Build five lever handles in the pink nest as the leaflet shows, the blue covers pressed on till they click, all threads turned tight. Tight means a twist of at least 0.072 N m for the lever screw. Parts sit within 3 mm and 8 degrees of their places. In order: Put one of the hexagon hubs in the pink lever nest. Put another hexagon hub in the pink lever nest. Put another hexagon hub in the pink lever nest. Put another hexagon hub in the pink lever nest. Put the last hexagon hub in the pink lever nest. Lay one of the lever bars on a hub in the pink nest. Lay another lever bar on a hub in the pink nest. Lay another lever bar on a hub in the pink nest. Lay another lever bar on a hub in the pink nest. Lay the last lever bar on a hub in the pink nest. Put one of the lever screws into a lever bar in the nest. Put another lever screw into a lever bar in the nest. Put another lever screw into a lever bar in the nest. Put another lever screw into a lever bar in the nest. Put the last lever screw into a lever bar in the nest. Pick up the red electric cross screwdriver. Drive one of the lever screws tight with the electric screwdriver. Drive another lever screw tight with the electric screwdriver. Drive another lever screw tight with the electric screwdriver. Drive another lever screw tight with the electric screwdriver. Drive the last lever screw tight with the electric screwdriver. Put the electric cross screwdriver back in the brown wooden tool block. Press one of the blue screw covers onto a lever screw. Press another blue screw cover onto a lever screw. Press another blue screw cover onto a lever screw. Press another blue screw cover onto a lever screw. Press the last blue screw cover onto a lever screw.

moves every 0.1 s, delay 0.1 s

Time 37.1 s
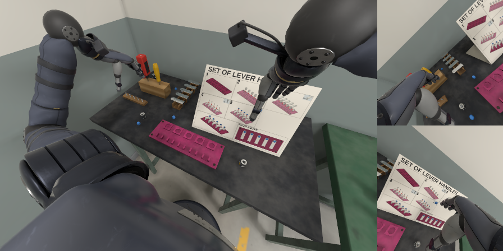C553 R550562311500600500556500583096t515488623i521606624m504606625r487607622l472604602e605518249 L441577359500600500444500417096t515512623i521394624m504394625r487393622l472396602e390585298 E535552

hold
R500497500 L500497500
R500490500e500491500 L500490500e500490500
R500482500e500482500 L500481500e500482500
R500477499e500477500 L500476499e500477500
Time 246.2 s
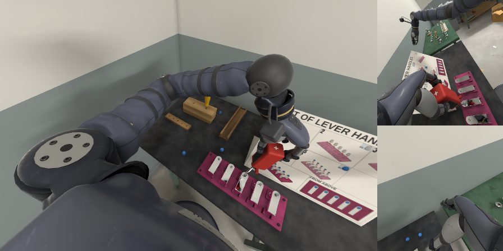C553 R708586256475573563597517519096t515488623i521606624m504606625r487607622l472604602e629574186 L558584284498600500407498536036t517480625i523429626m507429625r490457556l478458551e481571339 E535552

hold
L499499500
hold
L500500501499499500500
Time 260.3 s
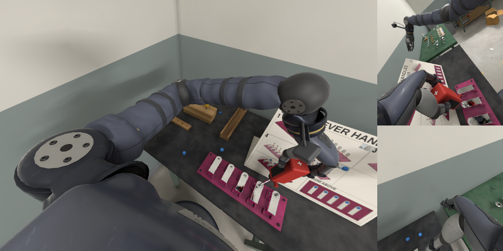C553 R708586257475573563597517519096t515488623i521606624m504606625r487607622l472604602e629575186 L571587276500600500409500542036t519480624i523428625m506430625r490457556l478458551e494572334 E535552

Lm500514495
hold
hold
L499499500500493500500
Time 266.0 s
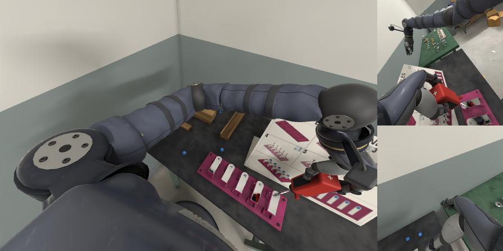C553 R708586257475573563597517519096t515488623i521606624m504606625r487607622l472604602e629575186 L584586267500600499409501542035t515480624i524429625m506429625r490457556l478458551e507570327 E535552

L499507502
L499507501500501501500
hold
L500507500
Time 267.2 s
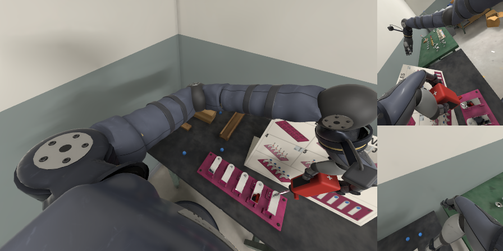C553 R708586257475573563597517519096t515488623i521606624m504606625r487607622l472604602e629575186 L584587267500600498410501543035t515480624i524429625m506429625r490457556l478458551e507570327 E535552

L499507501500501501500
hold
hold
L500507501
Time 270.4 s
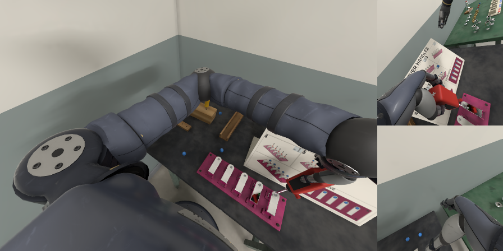C553 R708587256475573563597517519096t515488623i521606624m504606625r487607622l472604602e629575185 L582587267502600498404501472035t505479624i525431625m507428625r490457556l478458551e511558325 E535552

hold
hold
hold
L499494501501501500500t508467490i498515496e498492502
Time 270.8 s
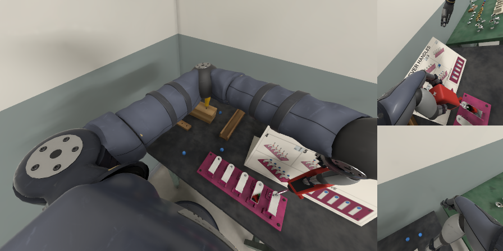C553 R708586257475573563597517519096t515488623i521606624m504606625r487607622l472604602e629574186 L582586267502600498405501469035t510480624i525430625m507428625r490457556l478458551e511554325 E535552

L497490505501502500500e493484506
L489490517500503500500e480485516
L479493531499504501500e466494525
L470493544500505500500
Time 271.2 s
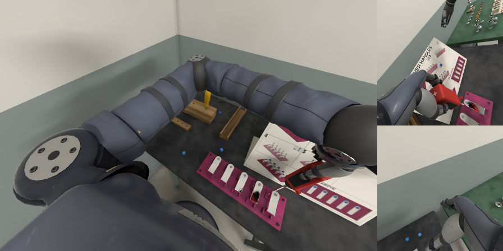C552 R707587257475573563597517519096t515488623i521606624m504606625r487607622l472604602e629575186 L579584272502600499404501472036t512480624i525430625m507429625r490457556l478458551e507551328 E535552

L465493550500506500500e447514530
L463493550500507500500t507466489m499515494e442514527
L462494549500507500500
L462494548500508500500
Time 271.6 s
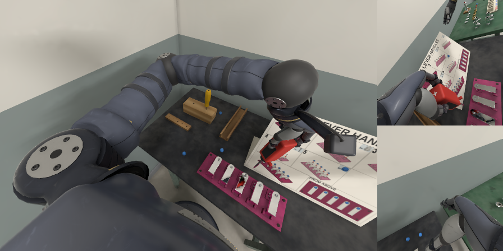C553 R708586256475573563597517519096t515488623i521606624m504606625r487607622l472604602e629574185 L564581293502600499402501481036t514480625i525429625m507429625r490457556l478458551e485554340 E535552

L461494548500509501500
L461494548500509501500
L461494548500510500500
L461494548500511500500
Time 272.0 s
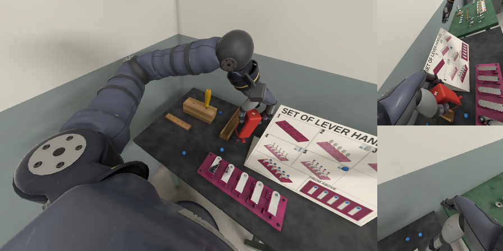C553 R708586256475573563597517519096t515488623i521606624m504606625r487607622l472604602e629575185 L547579314501600499400501494036t515480625i525429625m507429624r490457556l478458551e457558345 E535552

L461494548500512500500
L461495548500513501500
L462495548500514501500e464499491
L462495549501514500500
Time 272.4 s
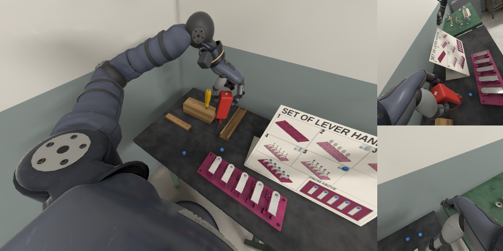C553 R708586256475573563597517519096t515488623i521606624m504606625r487607622l472604602e629575186 L530577334500600498401500512036t515480625i525429625m507430624r490457556l478458551e436561342 E535552

L463495550501515500500
L465497550500517501500
L468497552500517500500
L473500555501517500500e513495505
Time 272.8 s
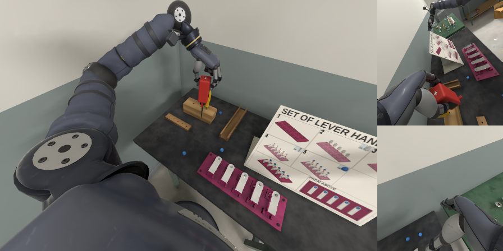C553 R708586256475573563597517519096t515488623i521606624m504606625r487607622l472604602e629575186 L515576356500600498406501535036t515480625i525429625m507430624r490457556l478458551e428561339 E535552

L478502556501518501500i497517495m499514495e524490508
L488505551501515501500
L498508543501512501500
L503508530501508501500
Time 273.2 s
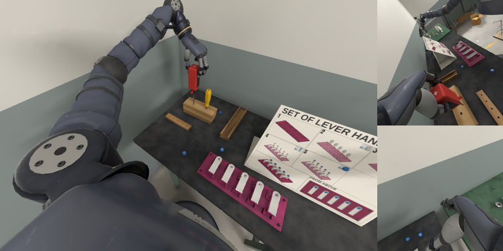C553 R708586256475573563597517519096t515488623i521606624m504606625r487607622l472604602e629575185 L506577379501600498417502555036t515480625i524429625m506430625r490457556l478458551e437558342 E535552

L504505517
L502502507502501501500
hold
hold
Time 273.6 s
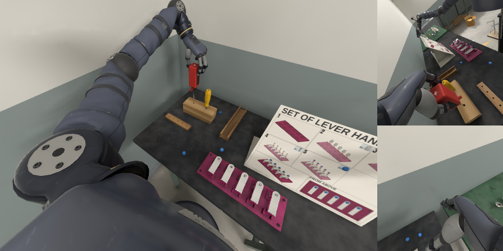C553 R708586256475573563597517519096t515488623i521606624m504606625r487607622l472604602e629575185 L507580386500600499420501560036t515480625i524429625m506430625r490457556l478458551e446556344 E535552

L501498499
hold
hold
L501498499
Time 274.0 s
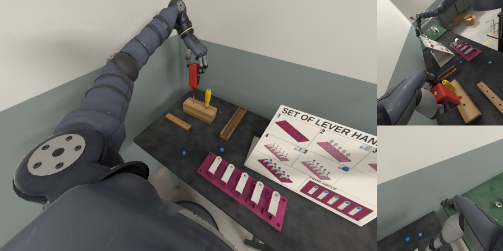C553 R708586256475573563597517519096t515488623i521606624m504606625r487607622l472604602e629575185 L507579386500600499420500560036t515480625i524429625m506430625r490457556l478458551e446556344 E535552

hold
hold
hold
L500501500499500501500
L501502501498500501500
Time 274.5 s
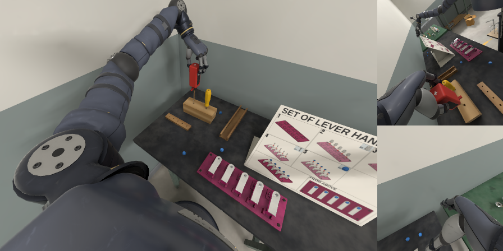C553 R708586256475573563597517519096t515488623i521606624m504606625r487607622l472604602e629575185 L507579386500600499420500560036t515480625i524429625m506430625r490457556l478458551e447556344 E535552

L501503500
L500503500
L499503499
L499504499
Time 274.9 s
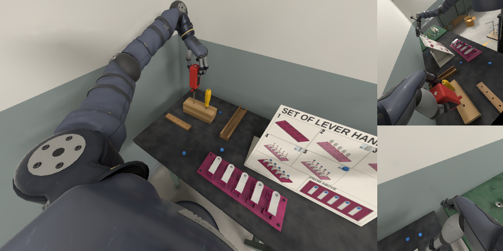C553 R708586256475573563597517519096t515488623i521606624m504606625r487607622l472604602e629575185 L508581386499600497420501560036t515480625i524429625m506430625r490457556l478458551e448556344 E535552

L499505499
L500506500
hold
L500500500
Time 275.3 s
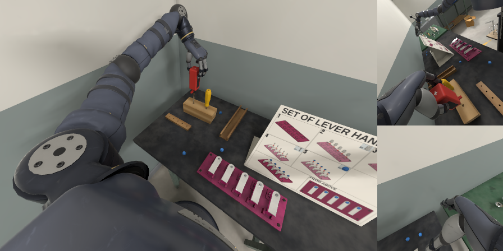C553 R708586256475573563597517519096t515488623i521606624m504606625r487607622l472604602e629575185 L507584386499600497420500560036t515480625i524429625m506430625r490457556l478458551e447558344 E535552

hold
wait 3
L499499499
hold
hold
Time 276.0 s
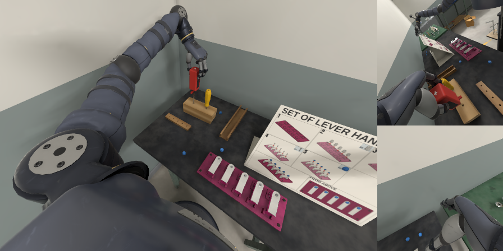C553 R708586256475573563597517519096t515488623i521606624m504606625r487607622l472604602e629575185 L507584386499600497420501560036t515480625i524429625m506430625r490457556l478458551e447558344 E535552

hold
L500504500
L500510500
L499518500
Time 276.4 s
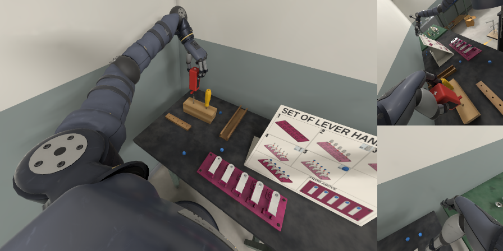C553 R708586257475573563597517519096t515488623i521606624m504606625r487607622l472604602e629575186 L507584386499600498420501560036t515480624i524429625m506430624r490457556l478458551e447558344 E535552

L499526501t503467489
L499531502
L500519502
L499511499
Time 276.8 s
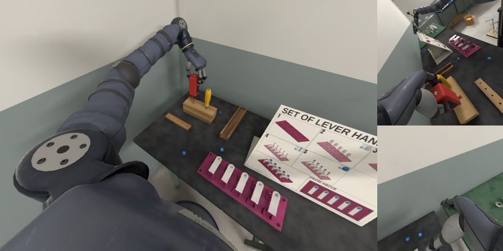C553 R708586256475573563597517519096t515488623i521606624m504606625r487607622l472604602e629575185 L507594386499600497420501559036t516480624i524428625m506429624r490457556l478458551e446562343 E535552

L499506497
L500503498
L500503500
hold
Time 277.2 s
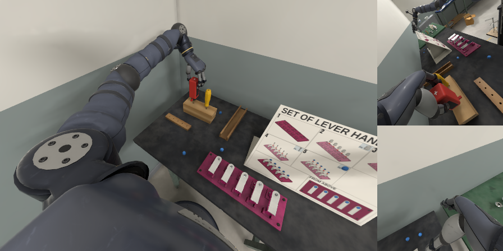C553 R708586257475573563597517519096t515488623i521606624m504606625r487607622l472604602e629575186 L507597386499600498420501560036t516480624i524428625m506429624r490457556l478458551e445564344 E535552

hold
hold
hold
hold
